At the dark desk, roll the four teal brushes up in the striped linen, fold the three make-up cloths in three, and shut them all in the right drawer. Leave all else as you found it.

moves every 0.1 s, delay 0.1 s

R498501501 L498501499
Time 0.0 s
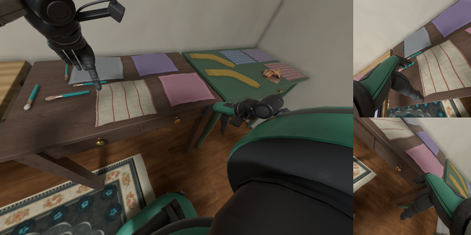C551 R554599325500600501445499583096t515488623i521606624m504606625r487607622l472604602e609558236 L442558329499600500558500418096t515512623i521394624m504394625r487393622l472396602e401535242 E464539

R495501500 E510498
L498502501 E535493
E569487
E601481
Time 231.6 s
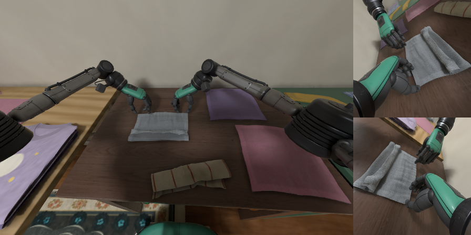C547 R502598350499599490401501515032t515523624i521570625m504571625r487571621l472573609e569548284 L453598352499599490400498494046t515491626i519413628m506447611r488442613l475436607e399548279 E503532

Li498486496m500503476r501510463l502518458
R499501499 Li499494498m501501487r501501479
Lm501501494l500499491
Lm501501496r500499497l501500498
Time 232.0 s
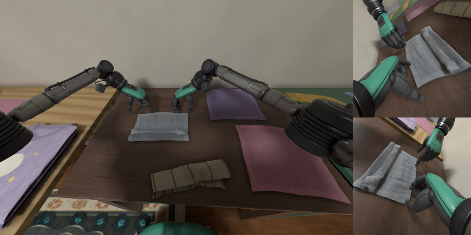C547 R502598350499599490401501515032t515523624i521570625m504571625r487571621l472573609e569548284 L453598352499599490400499494071t515512623i516396624m506456577r490460569l479461562e399548279 E503532

Lr500500498l501500498
Rt500498501i500504501m500498499r500499500 Ll500499497
Rt499488502i498514502m501485489r500490496l501496499 Ll500500498
Rt500476501i496526501m501478474r501477482l504481492 Ll500500499
Rt500470498i495529497m502477457r502471461l507468475
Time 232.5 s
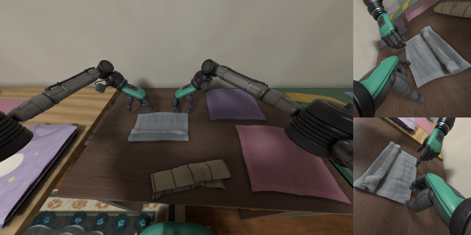C547 R502598350499599490401501515036t515520625i521576627m504566623r487569620l473572609e569548284 L453598352499599490400498494072t515512623i516395624m506456575r490460566l479461560e399548279 E503532

Rt501476497i498521496m500488464r502481455l505472458
Ri498510497m501497480r501493466l503486464
Ri498505498m501498493l500498477
Rm501500495
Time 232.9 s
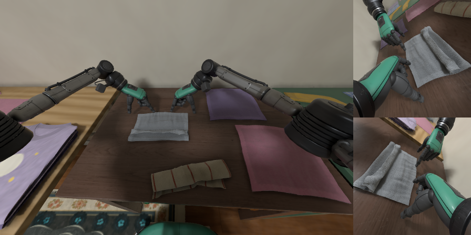C547 R502598350499599490401501515070t515489623i517604624m505544579r490540573l479538569e569548284 L453598352499599490400498494072t515512623i516395624m506456575r490460566l479461560e399548279 E503532

Rr500500498l500500496
Rr500500498
Rl500500498
hold
hold
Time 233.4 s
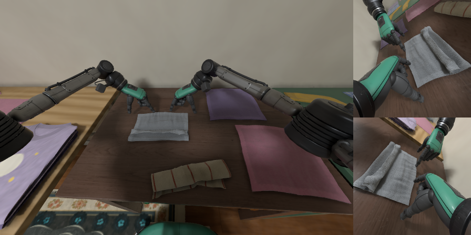C547 R502598350499599490401501515072t515488623i515605624m506544574r490540566l478539560e569548284 L453598352499599490400498494072t515512623i516395624m506456575r490460566l479461560e399548279 E503532

hold
hold
Rl501500500
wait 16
R498498495502500499500t500503501i500490502 L500499495502501499500t500491501i499504501
R496496491504499499500t500509502i500485502e519498494 L502497490504501499500t500485501i499509501
R495494485506498499500t500511501i500484501e526497491 L503495484506501499500t500484501i500511501
R494492481507498499500t499511500i500488500 L503493481508502500500t500486500i500513500
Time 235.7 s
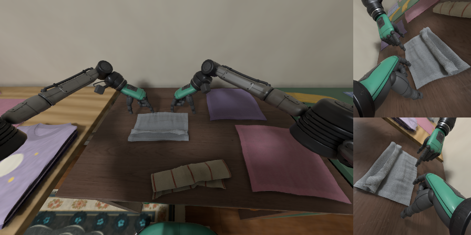C547 R501597348500600494401501514060t516494625i515593626m506544574r490540566l479539559e571548283 L454597350500600493400499495057t515501624i515402625m506456575r490460566l479461560e396548278 E503532

R494493478509498499500t499510500i500496500 L503493478509502500500t500493500i500512500
R493493477510498499500t500511500i500495500 L504494477510502499500t500494500i500505500
R493495476510498499500t500502500 L503496476510502499500t500493500i500504500m500500499r500500499
R493496476509497499500t500504500i500492500m500499498r500500498l500500499 L503497476510503499500t500497500m499500500
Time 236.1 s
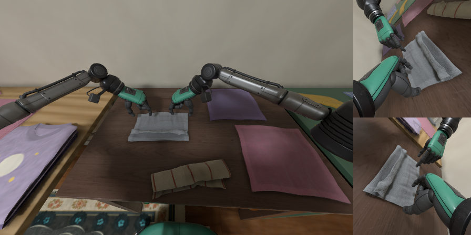C547 R499594340501600507401500512042t515507625i515585625m506544574r490540566l479539559e580546280 L456594342500600506400500498041t515491624i515414625m506456574r490460566l479461560e387547270 E503532

R493498476509497499500i500499500m500499500r501500500l500501500 L502499475510503499500t500498500i500504500e490493490
R493500476510498499500t500503500m500500501r500500501l500500501 L501499475510502499500t500494500i500508500m500500498r500499498l500499499
R493500476510499499500t500503500i500502500r500500501l500500501 L501500475510501499500t500499500i500502500m501500500r500500501l500499500
R493500476510498499500t500501500i500498500 L501500475510502499500t500502500r500500501l500500501
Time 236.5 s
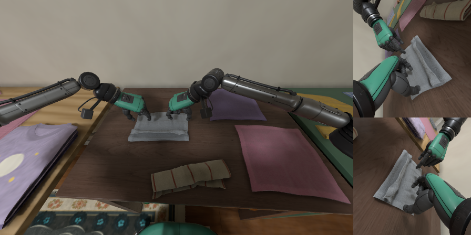C547 R497592332501598521400499509039t515509625i515582625m506543574r490540566l479539560e587546277 L458593333500598521400500501032t515485624i515420625m506456573r490460565l479461559e379545260 E503532

R493500476509498499500t500504500i500493500m500500498r500500498l500500498 L501500476510502500500i500497500m500500501
R493501476509498498500t500499500i500499500m499500500r500501500l501500500 L501501476510502500500
R494502477510498498500t500501500i500503500r500500501e521498485 L501502477509502499500
R495503478510498498500m500500501r500500501 L500503477509502499500
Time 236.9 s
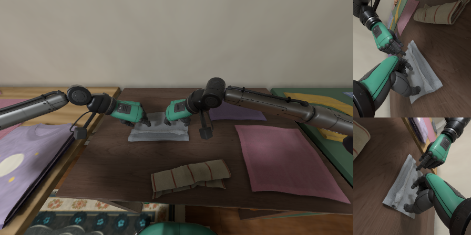C547 R495592323502594534400500506035t515511625i515579626m506544574r490541565l479539559e591546274 L459592324501594535400500503037t515488624i515418625m506456574r490460566l479461560e373543251 E503532

R496506478510499499500 L498507478510501500500
R497511478509500499500 L498511479510501500500
R498516484508500499500 L497515484508501499500
R498518492506500499500 L497516491505501499500
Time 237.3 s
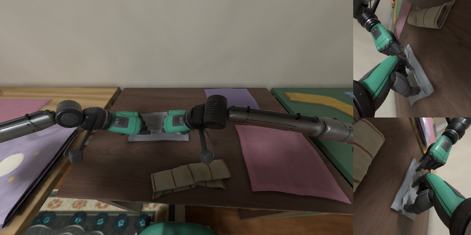C547 R495594315502588547400500505037t515511625i515582626m506544574r490540566l479539560e595547271 L460595316502588547400499505037t515488624i515418625m506456574r490460566l479461560e369540241 E503532

R498517498 L497517498502500499500
R498514501 L498514502
R499508501 L498509501
hold
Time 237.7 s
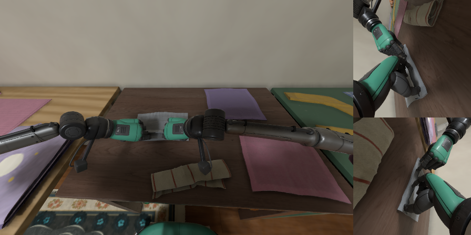C547 R495599314503586550400500505037t515511625i515582626m506544574r490540566l479539560e595551269 L459600316502587550400500504037t515488624i515418625m506456574r490460566l479461560e369541239 E503532

L497501499500501500500
L497501499
R498502499
hold
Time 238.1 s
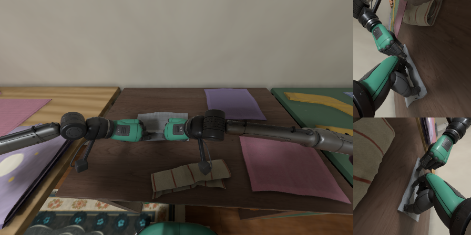C547 R495599314502586550400500505037t515511625i515582626m506544574r490540566l479539560e595552269 L459600316502586550400500504037t515488624i515418625m506456574r490460566l479461560e369541239 E503532

R498502500 L498501500
R498502502 L498502502
R499502504 L498502505
R499501506 L498502507
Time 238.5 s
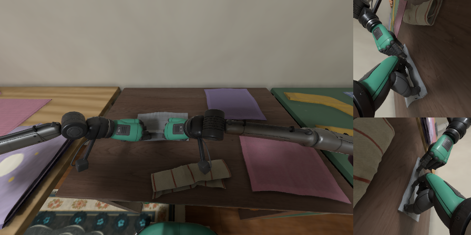C547 R495600315502586550400500505037t515511625i515582626m506544574r490540566l479539560e595552269 L459601316502586550400500505037t515488624i515418625m506456574r490460566l479461560e369541240 E503532

R499500508499499500500 L498500508498500500500
R498499508497499500500 L498499508497500500500
R499498508496500500500 L498498507497500500500
R499497507496500500500 L498497507497500500500
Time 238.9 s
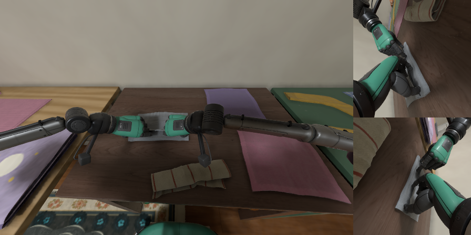C547 R495599318502588548400500504037t515511625i515582626m506544574r490540566l479539560e594551270 L460600320502588548400500504037t515488624i515418625m506456574r490460566l479461560e370543242 E503532

R499497505496500500500 L498497506496501500500
R498497504496500500500 L499498505496501500500
R498498504497500500500 L499499504496500500500
R499499505497500501500 L498499504496500500500
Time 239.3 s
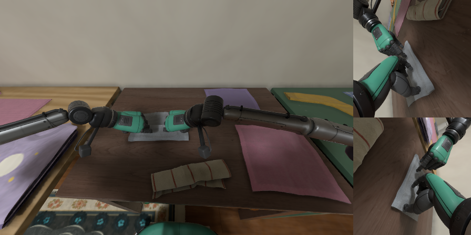C547 R495598321502590543400500505037t515511625i515582626m506544574r490540566l479539560e593549272 L460599322502590543400500505037t515488624i515418625m506456574r490460566l479461560e371543246 E503532

R499500504496500501500 L498499505496500500500
R499500504496500500500 L498500505496500500500
R498500504496500500500 L499501504496500500500
R498500504496500500500e508494495 L498501504496500500500
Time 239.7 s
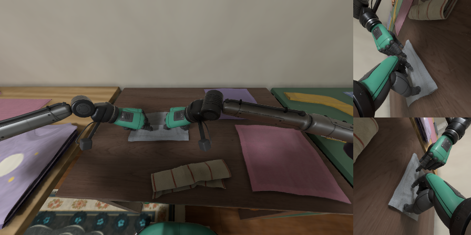C547 R495598323502592539400500505037t515511625i515582626m506544574r490540566l479539560e592548273 L460598324501592538400500504037t515488624i515418625m506456574r490460566l479461560e372544248 E503532

R499500504496500500500 L498501504496501500500
R499500504497500500500 L498500504497501500500
R499501503496500500500 L499501504497500500500
R498501503496500500500 L499501504497500500500
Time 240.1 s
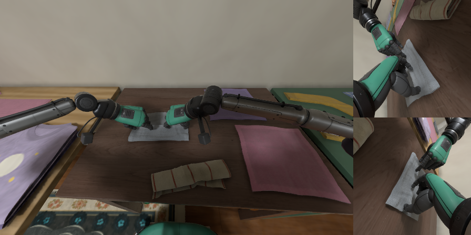C547 R495598325501594534400500505037t515511625i515582626m506544574r490540566l479539560e591547274 L460598326501594534400500505037t515488624i515418625m506456574r490460566l479461560e374545251 E503532

R498501503496500500500 L499501504496500500500
R499501503497500500500 L498501503496500500500
R499501503497500500500 L498502503496500500500e512500520
R499501503496500500500 L498502503496500500500
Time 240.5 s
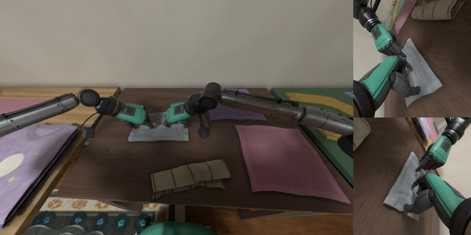C547 R495598326501596529400500505037t515511625i515582626m506544574r490540566l479539560e590546275 L460598327501596529400500505037t515488624i515418625m506456574r490460566l479461560e375546254 E503532

R499502502496500500500 L499502503496500500500
R499503502496500500500 L499503503496500500500
R498503502496500500500 L499503503497500500500
R498502503496500500500 L498503503497500500500
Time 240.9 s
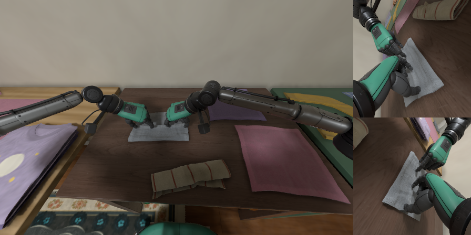C547 R495599328501597524400500505037t515511625i515582626m506544574r490540566l479539560e588547276 L460599329501597523400500504037t515488624i515418625m506456574r490460566l479461560e377546257 E503532

R499502502497500500500 L498503503496500500500
R499502503497500500500 L499502503496500500500
R499502502496500500500 L499502502496500500500
R498502503496500500500 L499502502497500500500
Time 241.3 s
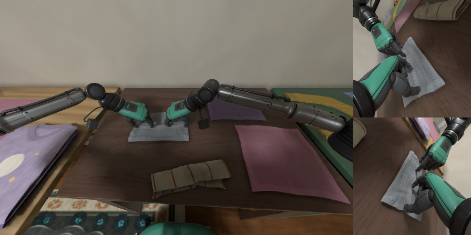C547 R495599329501598519400500504037t515511625i515582626m506544574r490540566l479539560e587547277 L460600330500598518400500504037t515488624i515418625m506456574r490460566l479461560e379547259 E503532

R499502503496500500500 L498503503496500500500
R499502503497500500500 L499503503496500500500
R499502502497500501500 L499503503496500500500
R499502503496500501500 L499502503497501500500
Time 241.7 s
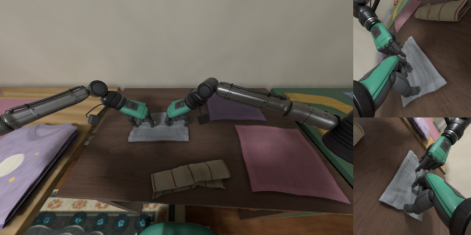C547 R495600330501599514400500505037t515511625i515582626m506544574r490540566l479539560e585548277 L460601331500599513400500504037t515488624i515418625m506456574r490460566l479461560e381548262 E503532

R499502503496500500500 L498502503497500500500
R499501502497500500500 L499502503497500500500
R498501501498500500500 L499503502497500500500
R498501501498500500500 L499502501
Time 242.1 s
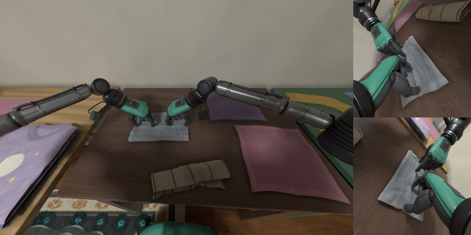C547 R495600331500600509400500504037t515511625i515582626m506544574r490540566l479539560e583548278 L460601333500600509400500505037t515488624i515418625m506456574r490460566l479461560e383548264 E503532

hold
R499502500 L499501500
hold
hold
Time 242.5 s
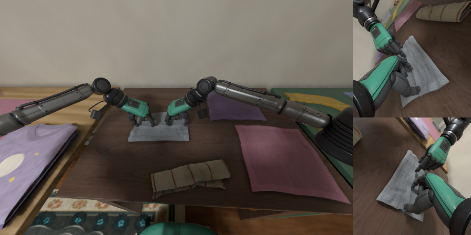C547 R495601332500600507400500504037t515511625i515582626m506544574r490540566l479539560e582549279 L460601333500600508400500505037t515488624i515418625m506456574r490460566l479461560e383549265 E503532

hold
R500498502499500500500t500503500i500497500 L498499502498499499500t500496500i500503500
R501495505498500500500t500508500i500492500 L497496505497499499500t500491500i500508500
R503492509496500500500t500512500i500488500 L495493510496498500500t500488500i500512500
R504492511495500500500t500501500i500498500 L494493512495498500500t500498500i500502500l500500499
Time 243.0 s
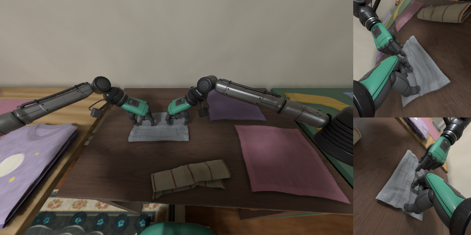C547 R496600333500600506400500504032t515514625i515579626m506544574r490540566l479539560e582548279 L460600334501600506400500504032t515485624i515421625m506456574r490460566l479461560e384549266 E503532

R504494514494501500500t501506499i501494499m500500499r500500499l500500499 L494495515494498500500t500494499i500506499m500500499r500500498l500500498
R505497516494501500500t500503500i500496500m500499500r499500500l499500500 L493498517494498500500t500499500i500504500m500500501r499500500l501500500
R506498518494501500500m500500501r499500500l499500500 L492499519494498501500t500497500
R507499519494501501500t499500500i499500500m500500501r500500501l500500501 L491500519494498501500t500501500i500499500m500500501r500500501l500500501
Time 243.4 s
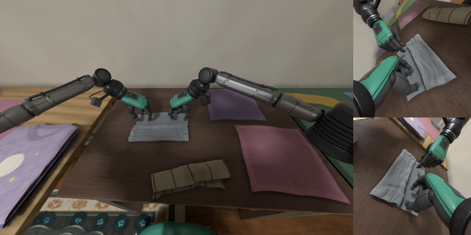C547 R498597338500600498400500505021t515522624i516571625m506544574r490540566l479539559e577548281 L458598340500600498400500501020t515478624i515429625m506456574r490460565l479461559e388549271 E503532

R506499519494501501500t500506499i500494499m500500499r501500499l501500499 L492501519494498500500t500495499i500505499m500500499r500500499l500500499
R505501518494501500500t500502500i500499500m500500499r501500500l501500500 L493501519494498500500t500499500i500501500m500500499r501500500l500500499
R504502516495501500500m500501500 L495504517495498501500t500499500i500502500
R503505513496500500500m500500501 L497506513496499501500t500495499i500505499m500500499r500499499l500500499
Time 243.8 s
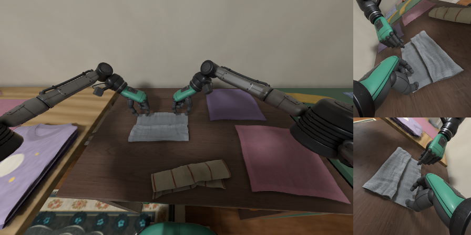C547 R501597346499599489400500506015t515526624i515567625m506543573r490540566l479539559e570547284 L455598348500599489400500498016t515475624i515432625m506456574r490460565l479461559e396549277 E503532

R502507509t500499500 L498508509497499500500t500500501i500499500m500500501r499500500l500500501
R500506505499500500500 L498506506499499500500t500499500i500502500m500500501l500500501
Lt500503501i500497501r500500501
L499502500
